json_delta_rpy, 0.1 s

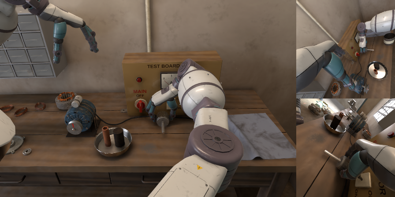R 812 247 836, 7 7 -100, -71 71 0, 51, tips 21 22 153, 30 93 155, 6 93 154. L 549 407 1178, 0 0 -100, -100 0 0, 119, tips 21 14 152, 30 -130 154, 6 -130 154. Camera 247 -300 1433, 56 63 -53, 73 -68 -4

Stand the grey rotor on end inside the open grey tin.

{"right": {"grip": 0.30}}
